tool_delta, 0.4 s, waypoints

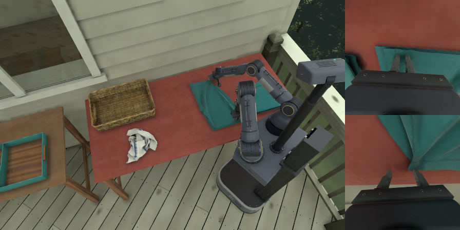R 245 1570 1325, -9 86 49, -96 6 -27, 61. L 390 1583 920, 0 100 1, -96 1 -28, 14. Base. Camera 2403, -6 85 52, 100 7 0

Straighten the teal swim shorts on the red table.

R500500500 L499497501 B500500500
